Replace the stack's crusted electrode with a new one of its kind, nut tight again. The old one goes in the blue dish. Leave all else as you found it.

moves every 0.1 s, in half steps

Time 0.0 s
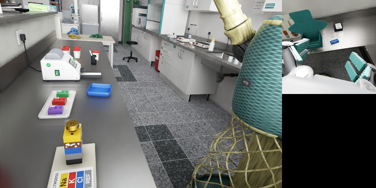C525 R615505353520565426406534505112e568431503

R500500500500500500460
R487504499502504501460
R466510497504510502460
R440520496507518503470
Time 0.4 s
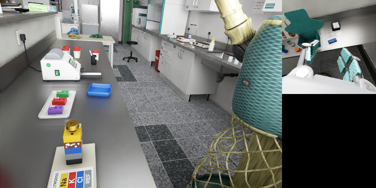C525 R610507352516566427406534510064e569429504

R413528497511526505500
R400532498513530506500
R396532496513532506500e558458474
R394534495513534506500
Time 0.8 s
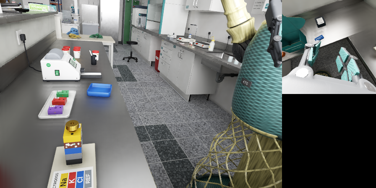C525 R588514352497573432410528534059e578423501

R396532496513534506500
R396532496513532506500
R393534497514532509500
R393534497514534509500e549474428
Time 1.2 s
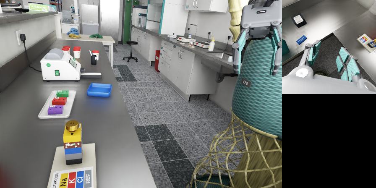C525 R564522351479579442420520557059e586417490

R398532497513534506500e542480424
R398532497513532506500
R395532498514532509500
R393532497514532509500
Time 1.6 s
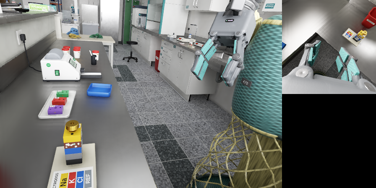C525 R542529351464583457435511576059e591416475

R396532496512534508500
R397534499513534506500e504520416
R397534499514532504500e490528421
R396532496511526496500e452544447
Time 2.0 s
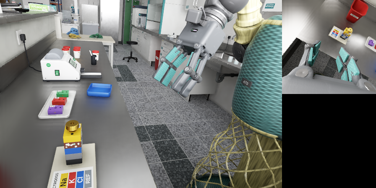C525 R519536350454585475455501589059e589421458

R398532497509522484500
R396536501509520476500
R397536499508518473500
R401534496508518473500
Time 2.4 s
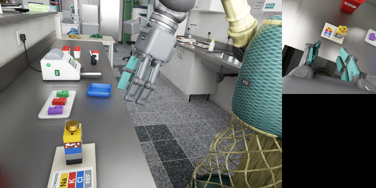C525 R496544350468594487469502595059e566438456

R403532495508518473500
R401534496505518474500e427602466
R398534497505518474500
R405530496507518475500e440622454
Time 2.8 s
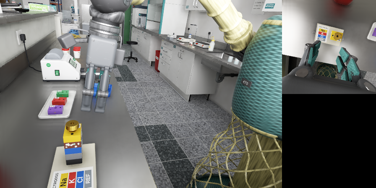C525 R474551349489599496483502598059e549462449

R417526495507516479500e445630457
R437522497505512485500e460612462
R461514499504508491500e481578469
R482504501502504496500
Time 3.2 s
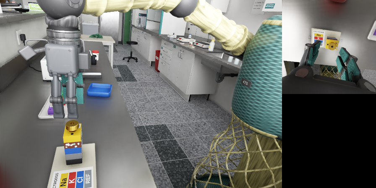C525 R462556349501600500491500600059e540486441

R494500499
hold
hold
hold
hold
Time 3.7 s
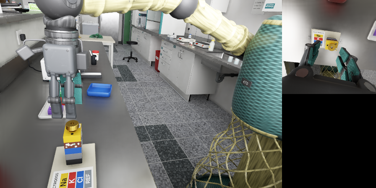C525 R461556349500600500491500600059e539488440

hold
R499504502500500500489
R499522506
R501542512
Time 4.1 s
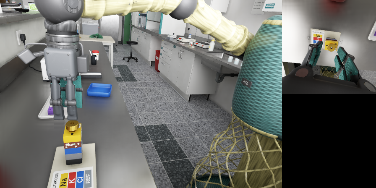C525 R461559350500600500491500600048e539488441

R500552513
R500552513
R500544509
R501534503
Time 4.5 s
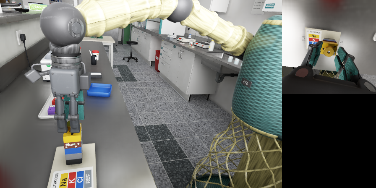C525 R461569352500600500491500600048e536491444

R501518498
hold
hold
R502498501500500500475
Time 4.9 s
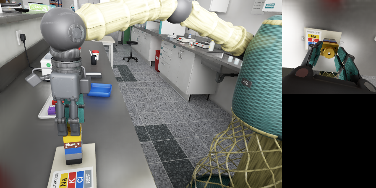C525 R461571352500600500491500600048e536493444

hold
R500500500
hold
hold
hold
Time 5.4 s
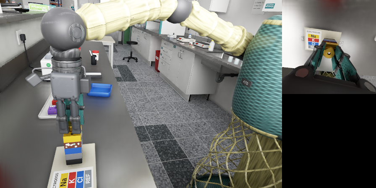C525 R461571352500600500491500600030e536492444

R500500500500456500500
R500500500500414500500
R500500500500398500500
R500500500500396500500e494512508
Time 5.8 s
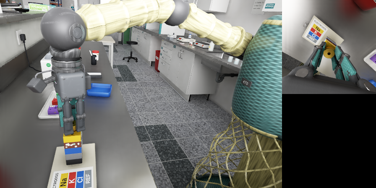C525 R461571352500600500435500576029e535495446

R500500500500398500500
R500500500500398500500
R500500500500398500500
R500500500500398500500
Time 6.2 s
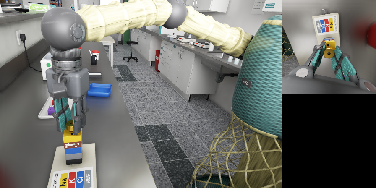C525 R461571352500600500400500508029e533498447

R500500500500398500500
R500500500500398500500
R500500500500398500500e497508503
R500500500500398500500
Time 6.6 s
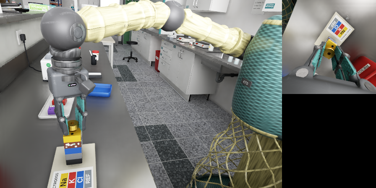C525 R461571352500600500424500435029e532501449

R500500500500398500500
R500500500500398500500
R500500500500398500500
R500500500500396500500
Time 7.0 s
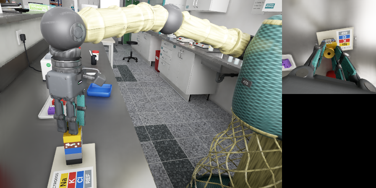C525 R461571352500600500492500400029e531504450

R500500500500396500500
R500500500499406502500
R500500500499442502500
R500500500500480500500
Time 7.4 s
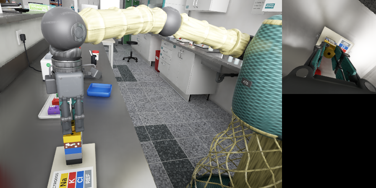C525 R461571352500600500545500411029e530506451

hold
hold
R500500500500512500511
R500498500500528500500
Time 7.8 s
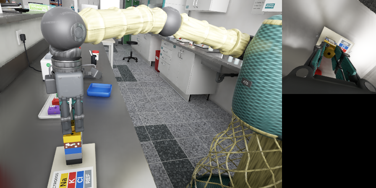C525 R461571352500600500540500408029e530506451

R500498500500558500500e504486495
R500498500500588500500
R500498500500602500500
R500500500500602500500
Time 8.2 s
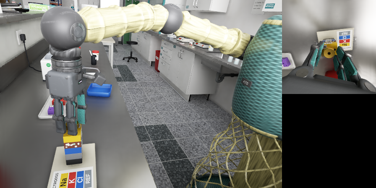C525 R461571352500600500476500403041e531504450

R500500500500602500500
R503500499500602500500
R503500499500602500500
R500500500500602500500e509482495
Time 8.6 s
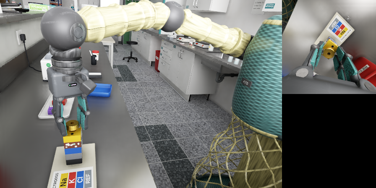C525 R462571352500600500414500448041e532502449

R499500502500602500500
R500498500500602500500
R501498498499600502500
R500500500499600502500
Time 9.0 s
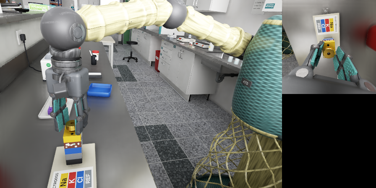C525 R461571352500600500403500523041e533498447

R502500501498602499500
R502498501498602499500e507482490
R501498498500602500500
R501498498500602500500
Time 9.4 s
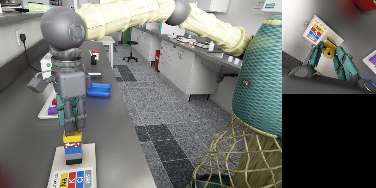C525 R462571352500600500448500585041e535495445

R500500500500602500500
R499500502500602500500
R500500500500602500500e513482486
R503500499500604500500
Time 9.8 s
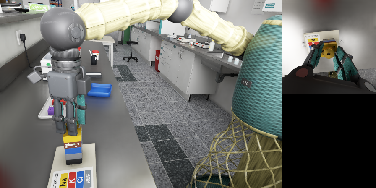C525 R461571352500600500524500597041e537492443

R503498499500606500500
R499498502500608500500
R499500502500606500500
R500500500500606500500e515482483
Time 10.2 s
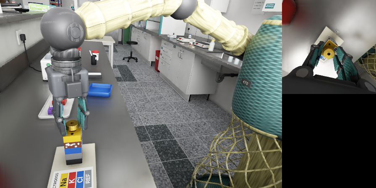C525 R461571352501600500587500549041e539489440

R501498498500608500500
R501498498499608502500
R502500501500600500500
R502500501500572500500
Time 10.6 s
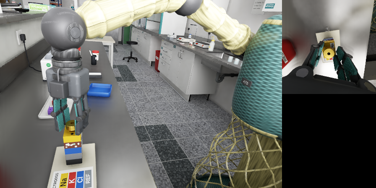C525 R461571352500600500597500475041e542485437

R500500500500540500483e496506505
hold
R499500502500490500500e484516517
R500500500500450500500e471530533
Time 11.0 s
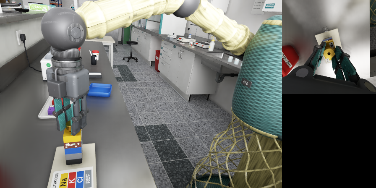C525 R461571352500600500596500472030e541486439

R500500500500416500500
R500500500500400500500
R500500500500396500500
R500500500500396500500
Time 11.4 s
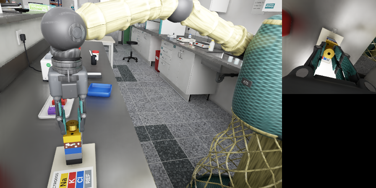C525 R461571352500600500589500545030e536492444

R500500500500398500500
R500500500500396500500
R500500500500396500500
R500500500500396500500
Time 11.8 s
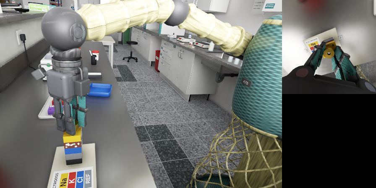C525 R461571352500600500530500595030e534495446

R500500500500396500500
R500498500501396498500
R500498500501396498500
R500498500500396500500
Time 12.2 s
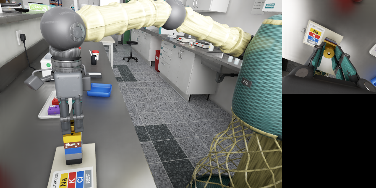C525 R461571352500600500453500588030e532499448

R500498500500396500500
R500498500500396500500
R500498500500396500500
R500498500500396500500e499506502
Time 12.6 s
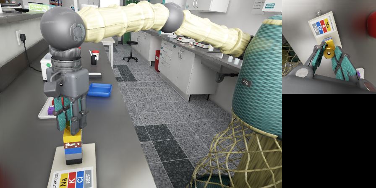C525 R461571352500600500404500528029e531503449

R500498500500396500500
R500498500501398503500
R500498500499396502500
R500498500500396500500
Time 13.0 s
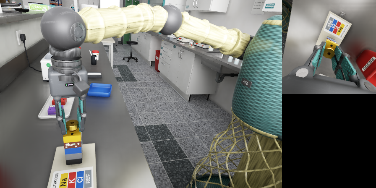C525 R461571352500600500413500451029e530505450

R500498500502398501500
R500498500502398501500
R500498500500400500500
R500498500500402500500
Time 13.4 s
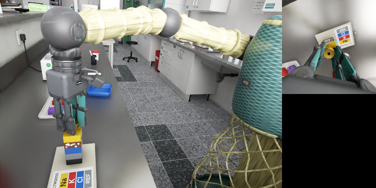C525 R461571352500600500472500404029e530507451

R500498500500402500500
R500498500500400500500
R500498500500404500500
R500498500500436500500
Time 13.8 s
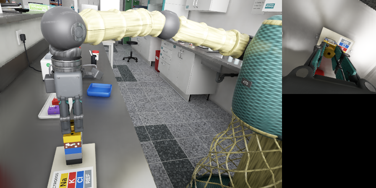C525 R461571352500600500541500409029e529509451

R500498500500474500500
hold
hold
R500498500500512500511
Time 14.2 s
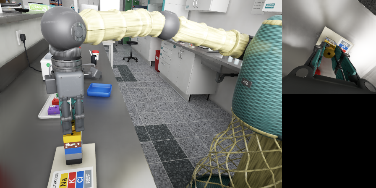C525 R461571352500600500547500412029e529510451

R500498500500530500500
R500498500500560500500
R500500500500588500500e503488497
R501500498500600500500
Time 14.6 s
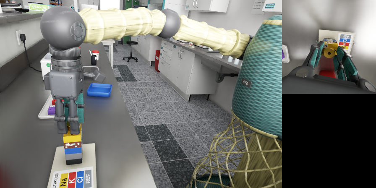C525 R461571352500600500495500400041e529508451

R503500499500602500500
R502500501500602500500
R499500502500602500500
R500500500500600500500
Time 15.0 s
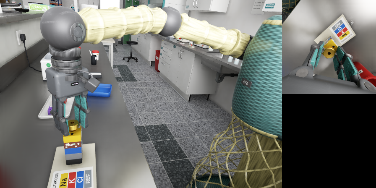C525 R461571352500600500433500426041e530506450

R501498498499600502500
R501498498499602502500e505482498
R502500501498602499500
R502500501498602499500
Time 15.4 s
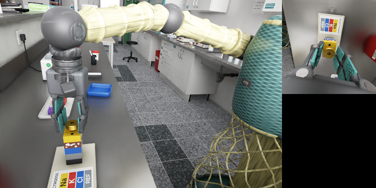C525 R461571352500600500400500504041e531503450

R500498500500602500500
R500498500500602500500
R501500498500602500500
R500500500500602500500
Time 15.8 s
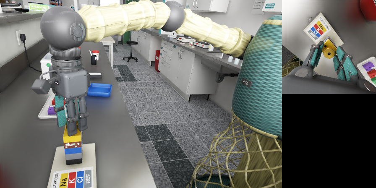C525 R461571352500600500432500573041e532501449

R500500500500602500500e510480493
R500498500500602500500
R502498501499602502500
R502500501499602502500
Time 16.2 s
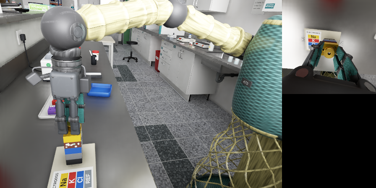C525 R461571352500600500504500600041e533497447

R500500500498602499500
R501498498498602499500
R500498500500602500500
R500500500500600500500
